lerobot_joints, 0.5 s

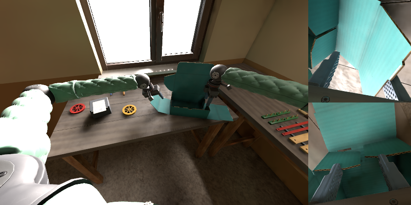R joints 84 40 -91 99 84 -86 -39, 798 -146 91, 1 0 -100, -99 -15 -1, 60. L joints 66 56 -76 118 64 -61 76, 742 187 74, 39 -34 -85, -13 90 -42, 64. Torso joints 588. Base. Head 17 42. Camera 139 27 604, 71 22 -67, 29 -96 0
{"right_j1.pos": 84.2, "right_j2.pos": 39.8, "right_j3.pos": -91.0, "right_j4.pos": 99.3, "right_j5.pos": 84.2, "right_j6.pos": -85.5, "right_j7.pos": -38.7, "right_grip.pos": 54, "left_j1.pos": 65.7, "left_j2.pos": 56.3, "left_j3.pos": -75.9, "left_j4.pos": 118.3, "left_j5.pos": 63.8, "left_j6.pos": -61.1, "left_j7.pos": 75.6, "left_grip.pos": 58, "t1.pos": 588.1, "forward.pos": 0.0, "left.pos": 0.0, "turn_left.pos": 0.0, "pan.pos": 17.1, "tilt.pos": 42.0}

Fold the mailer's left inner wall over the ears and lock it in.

{"right_j1.pos": 83.5, "right_j2.pos": 39.6, "right_j3.pos": -91.5, "right_j4.pos": 99.1, "right_j5.pos": 84.0, "right_j6.pos": -85.1, "right_j7.pos": -38.7, "right_grip.pos": 57, "left_j1.pos": 69.6, "left_j2.pos": 51.7, "left_j3.pos": -75.0, "left_j4.pos": 118.4, "left_j5.pos": 65.1, "left_j6.pos": -65.9, "left_j7.pos": 79.3, "left_grip.pos": 55, "t1.pos": 586.7, "forward.pos": 0.0, "left.pos": 0.1, "turn_left.pos": 0.0, "pan.pos": 17.0, "tilt.pos": 42.0}
